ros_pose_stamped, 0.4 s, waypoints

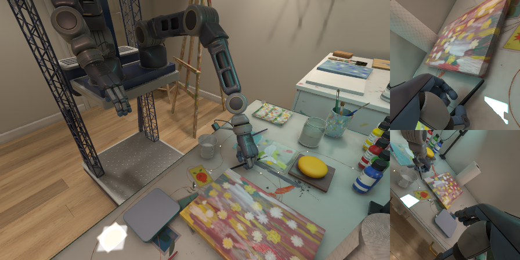R 557 -287 246, 0 0 -100, 100 0 0, 81, tips 13 -10 103, 18 89 104, 3 90 105, -11 90 102. L 863 -40 7, 0 0 -100, -88 47 0, 7, tips 14 -25 91, 15 -53 92, 5 -37 63, -9 -34 56. Camera 1047 -514 519, -52 61 -60, 76 65 0
right_pose: {position: {x: 0.5572, y: -0.2873, z: 0.2456}, orientation: {x: -0.707, y: -0.707, z: 0.001, w: 0.001}}
right_gripper: {position: 0.0806}
right_thumb: {thumb_x: 0.0125, thumb_y: -0.0103, thumb_z: 0.1033}
right_index: {index_x: 0.0178, index_y: 0.0890, index_z: 0.1043}
right_middle: {middle_x: 0.0033, middle_y: 0.0896, middle_z: 0.1053}
right_ring: {ring_x: -0.0106, ring_y: 0.0899, ring_z: 0.1022}
left_pose: {position: {x: 0.8626, y: -0.0402, z: 0.0068}, orientation: {x: -0.515, y: 0.857, z: 0.000, w: 0.001}}
left_gripper: {position: 0.0074}
left_thumb: {thumb_x: 0.0143, thumb_y: -0.0249, thumb_z: 0.0907}
left_index: {index_x: 0.0146, index_y: -0.0533, index_z: 0.0918}
left_middle: {middle_x: 0.0053, middle_y: -0.0365, middle_z: 0.0628}
left_ring: {ring_x: -0.0085, ring_y: -0.0338, ring_z: 0.0558}

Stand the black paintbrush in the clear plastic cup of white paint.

right_pose: {position: {x: 0.5572, y: -0.2869, z: 0.2456}, orientation: {x: -0.707, y: -0.707, z: 0.000, w: 0.000}}
left_pose: {position: {x: 0.8624, y: -0.0402, z: -0.0044}, orientation: {x: -0.515, y: 0.857, z: 0.004, w: 0.006}}
left_gripper: {position: 0.0057}
left_thumb: {thumb_x: 0.0143, thumb_y: -0.0223, thumb_z: 0.0906}
left_index: {index_x: 0.0160, index_y: -0.0453, index_z: 0.0918}
left_middle: {middle_x: 0.0054, middle_y: -0.0370, middle_z: 0.0629}
left_ring: {ring_x: -0.0087, ring_y: -0.0338, ring_z: 0.0553}
